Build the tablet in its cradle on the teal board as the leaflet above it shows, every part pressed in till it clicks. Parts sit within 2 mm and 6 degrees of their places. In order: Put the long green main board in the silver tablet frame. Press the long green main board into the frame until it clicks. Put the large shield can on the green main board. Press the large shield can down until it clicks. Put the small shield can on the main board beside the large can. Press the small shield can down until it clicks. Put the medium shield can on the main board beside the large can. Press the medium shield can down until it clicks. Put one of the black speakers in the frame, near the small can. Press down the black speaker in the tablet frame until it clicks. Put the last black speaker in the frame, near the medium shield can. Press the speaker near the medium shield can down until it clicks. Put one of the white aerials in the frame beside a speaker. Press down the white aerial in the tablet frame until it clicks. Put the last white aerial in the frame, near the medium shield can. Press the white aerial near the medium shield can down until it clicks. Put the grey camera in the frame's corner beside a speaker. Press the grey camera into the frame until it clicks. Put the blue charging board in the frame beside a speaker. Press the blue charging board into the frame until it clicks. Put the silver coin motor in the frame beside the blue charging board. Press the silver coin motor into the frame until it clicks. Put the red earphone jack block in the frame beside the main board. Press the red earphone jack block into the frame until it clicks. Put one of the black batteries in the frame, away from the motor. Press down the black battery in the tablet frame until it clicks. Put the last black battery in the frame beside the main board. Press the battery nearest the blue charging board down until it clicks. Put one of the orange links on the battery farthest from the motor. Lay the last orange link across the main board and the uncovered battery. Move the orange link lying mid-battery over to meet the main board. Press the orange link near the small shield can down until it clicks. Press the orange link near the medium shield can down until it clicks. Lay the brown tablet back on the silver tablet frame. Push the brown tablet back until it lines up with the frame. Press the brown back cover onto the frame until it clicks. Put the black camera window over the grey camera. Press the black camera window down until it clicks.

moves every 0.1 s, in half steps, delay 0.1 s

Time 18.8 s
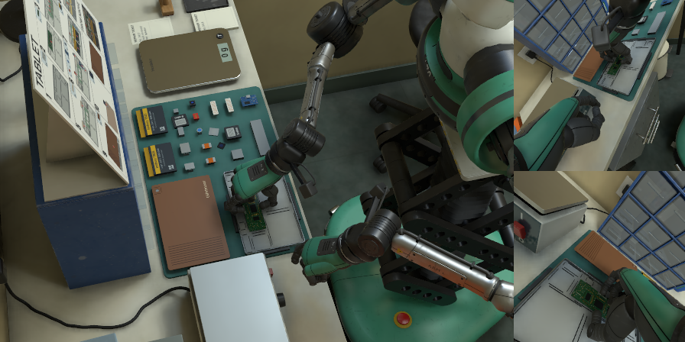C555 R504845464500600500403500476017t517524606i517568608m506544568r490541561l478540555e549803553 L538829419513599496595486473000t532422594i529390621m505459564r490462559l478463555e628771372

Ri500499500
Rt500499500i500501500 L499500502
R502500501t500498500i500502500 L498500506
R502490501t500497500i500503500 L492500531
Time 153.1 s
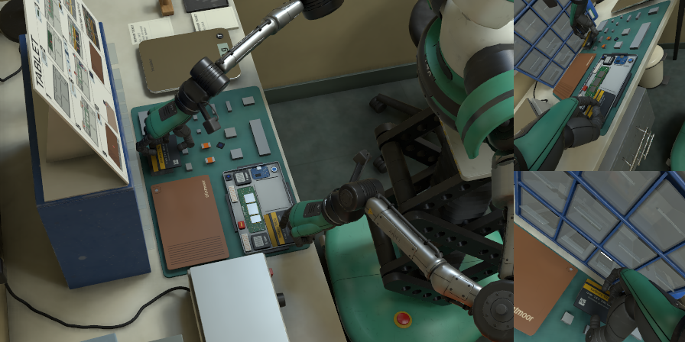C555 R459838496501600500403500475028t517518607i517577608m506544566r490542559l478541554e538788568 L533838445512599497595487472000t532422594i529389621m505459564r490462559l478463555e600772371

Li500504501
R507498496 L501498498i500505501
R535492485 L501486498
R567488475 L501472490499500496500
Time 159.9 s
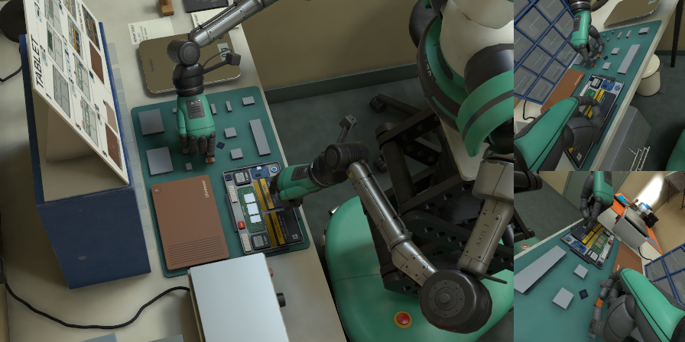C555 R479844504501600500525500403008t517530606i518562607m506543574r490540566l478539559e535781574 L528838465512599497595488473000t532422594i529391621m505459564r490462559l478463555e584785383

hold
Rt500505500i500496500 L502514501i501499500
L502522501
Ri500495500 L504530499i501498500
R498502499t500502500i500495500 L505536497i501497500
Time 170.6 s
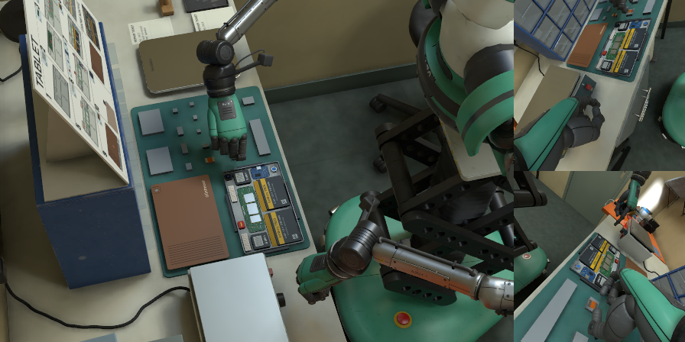C555 R496839499501600499524499403013t517528607i517567608m507543574r490540566l478539559e539778584 L540827409530595489589468469000t532422594i529390621m505459564r490462559l478463555e617749366

R504512501502482501500t500503499i501497499m500500499r500501499
R502516501500486500500t500502500i500497500m499500500r500500501
R502516501500494500500i500499499
R502514501t500503499i500497499m500500498r500500499l500500499
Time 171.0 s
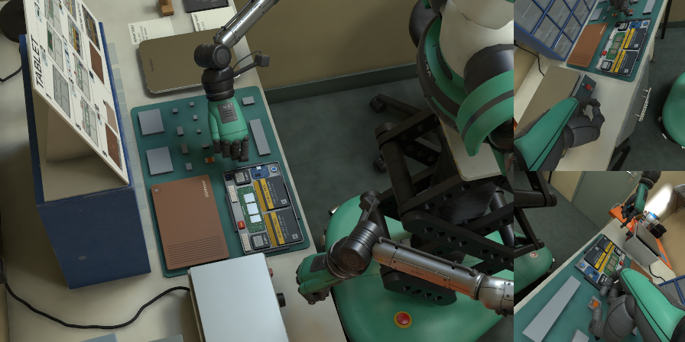C555 R496842499501600500533500406009t518530606i518564608m506543574r490540566l478539559e539779582 L539827409530595489589468469000t532422594i529390621m505459564r490462559l478463555e617749366

R500510500t500499500i500499500m500500501r500501500l501500500
R500506500t500501499i500497499m500500499r500501499
Rt500500501i500500501m500500501r500500501l500500501
Rt500501500i500499500
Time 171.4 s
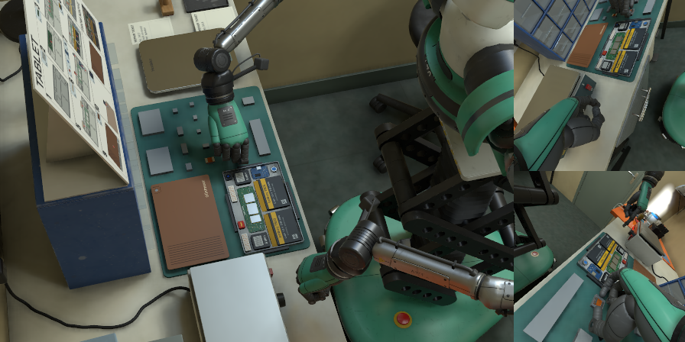C555 R496844499501600500533500406007t517531606i518563607m506543573r490540566l479539559e539780582 L540827409530595489589468469000t532422594i529390621m505459564r490462559l478463555e617749366

Ri500500501
Rt500502500i500498500
Rt500504500i500495500
Rt500504500
Rt500503500i501495500
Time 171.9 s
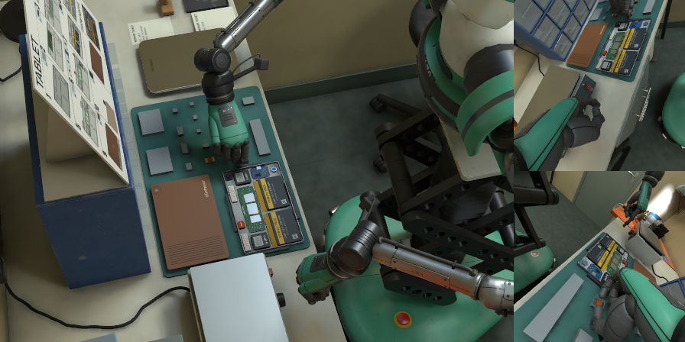C555 R496844499501600500533500406001t517535606i518558608m506543574r490540566l478539560e539780582 L540827409530595489589468469000t532422594i529390621m505459564r490462559l478463555e617749366

Rt500502500i501495500
Rt500499500i500499500
Rt500500499i500498499r500500499l501500499
Rt500502498i500497498m500500497r500500497l501500497
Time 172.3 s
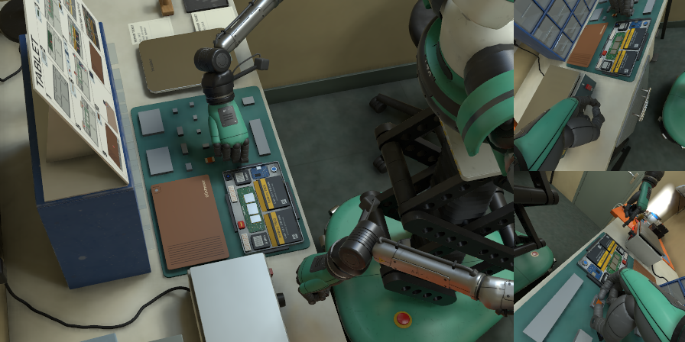C555 R496844499501600500533500406001t518534606i519557608m506543574r490540566l479539559e539780582 L540827409530595489589468469000t532422594i529390621m505459564r490462559l478463555e617749366

hold
R500494500t501504498i501496498m500500497r500500497l501500497
R500488500m500500497r500500497l500500498
R500480500m500500497l500500498
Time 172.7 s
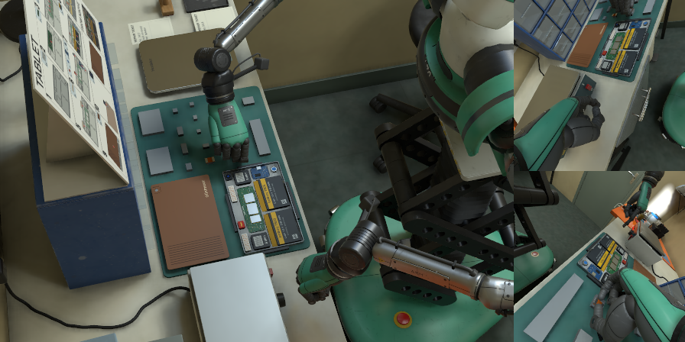C555 R496843499500600500533500406001t518534606i519557608m506543570r491540562l479539556e539780582 L540827409530595489589468469000t532422594i529390621m505459564r490462559l478463555e617749366

R500478500t500504498m500500497r500500497l500500498
R500484500m500500497l500501498
R500492500
Rm500501498r499501498l500501499
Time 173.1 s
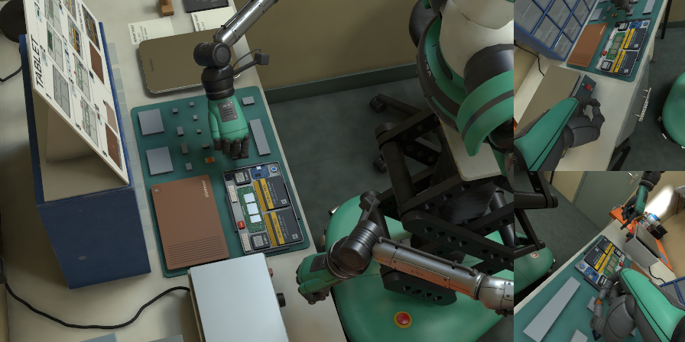C555 R496840499500600500533500406001t518534606i519557608m506543566r491540559l479540553e539779583 L540827409530595489589468469000t532422594i529390621m505459564r490462559l478463555e617749366

hold
R501498496
R511494468500502500500r500502499l500501499e491496487
R521490437500504500500e485498473
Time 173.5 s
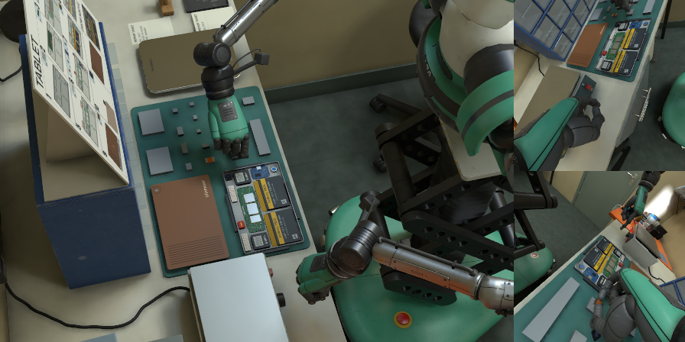C555 R498839495501600500532500405001t518534606i519557608m506544565r490542558l478541552e538778582 L540827409530595489589468469000t532422594i529390621m505459564r490462559l478463555e617749366

R528492414500506500500e482504460
R532498405500506500500e481510449
R534502399500506500500e483512441
R534504399500506500500e484512438
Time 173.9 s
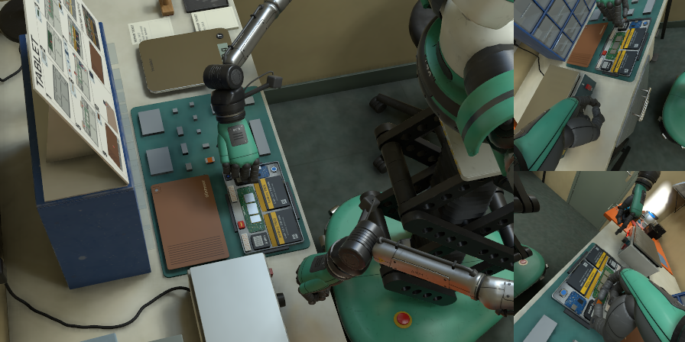C555 R504839474501600500528500404001t518534606i519557608m506544565r490542557l478541552e534780571 L540827409530595489589468469000t532422594i529390621m505459564r490462559l478463555e617749366

R533508401499506502500e487510434
R532512405499506502500
R528514423498506501500
R521518446498506499500
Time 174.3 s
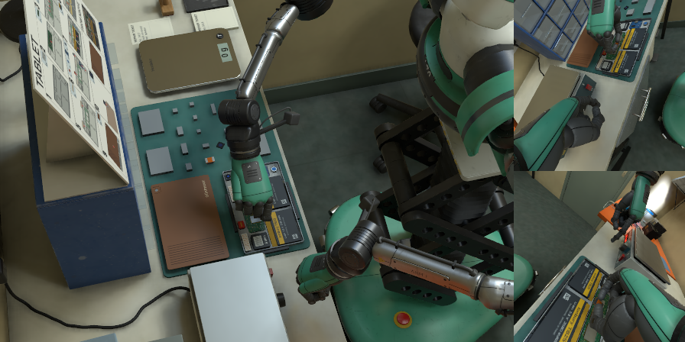C555 R510841457501600500524500403001t518534606i519557608m506544565r490542557l478541552e532782557 L540827409530595489589468469000t532422594i529390621m505459564r490462559l478463555e617749366

R510514472
Rt500503499
R499500502499500502500t500502500i500497499m500500501r500500501l501499501
Rr500499502l501499502
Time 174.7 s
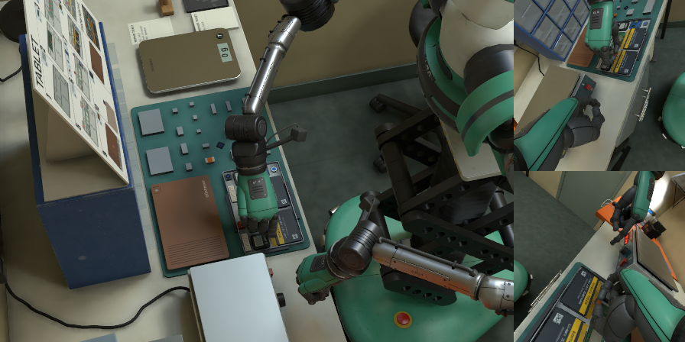C555 R511843454501600500523500403001t518534606i519556608m506544565r490542557l478541552e532783554 L540827409530595489589468469000t532422594i529390621m505459564r490462559l478463555e617749366

Rm500500502
R500500500t500503499r500499502
R500504500
R500510500
